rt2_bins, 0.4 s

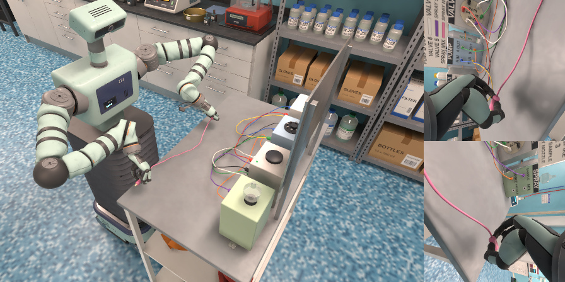R 410 -216 46, 3 -51 -86, 100 4 0, 3, tips 15 28 90, 16 49 92, 6 38 53. L 427 275 41, 4 50 -87, -100 8 0, 3, tips 15 -28 90, 15 -49 91, 5 -37 53. Base. Camera 976 -610 864, -39 62 -68, 84 54 1

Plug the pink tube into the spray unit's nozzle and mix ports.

0 156 155 155 129 130 179 255 128 131 127 128 126 127 128 128 128 151 108 158 128 128 86 255 128 128 128 128 128 128 128 127 127 128 128 128
